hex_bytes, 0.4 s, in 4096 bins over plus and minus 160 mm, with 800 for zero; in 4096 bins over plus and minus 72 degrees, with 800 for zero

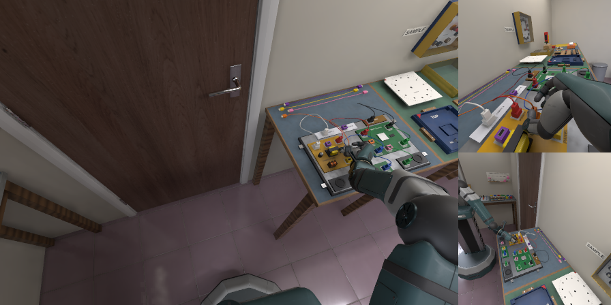R 459 706 466, -20 64 74, 94 -8 33, 10, tips 18 29 107, 17 66 108, 6 43 73. Base. Head 77 58. Camera 742, 0 85 52, 100 0 0

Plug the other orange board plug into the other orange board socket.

9016F46AF83679A7B8E238088157EC80B7EC801800800800800800800800800
